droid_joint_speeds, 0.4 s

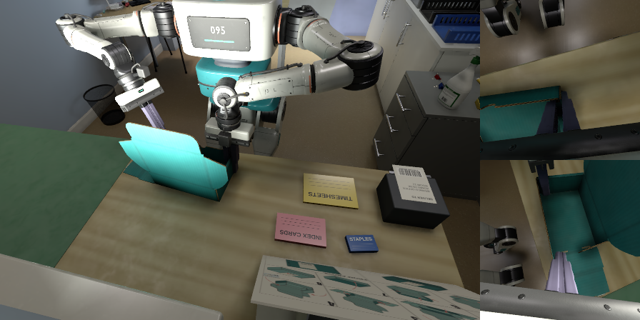R joints 95 60 -94 129 -90 62 1, 397 -125 831, 19 41 -89, 92 -38 3, 0. L joints 95 34 -103 113 85 -78 -102, 416 113 760, 9 0 -100, 3 100 0, 9. Torso joints 229. Base. Camera 859 323 1335, -62 -25 -74, -31 95 -6

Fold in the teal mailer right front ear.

[-0.05, 0.03, 0.00, 0.08, 0.26, 0.27, -0.78, 1.00, 0.00, 0.00, 0.00, 0.00, 0.00, 0.00, 0.00, 1.00, 0.000, 0.000, 0.000, 0.000]
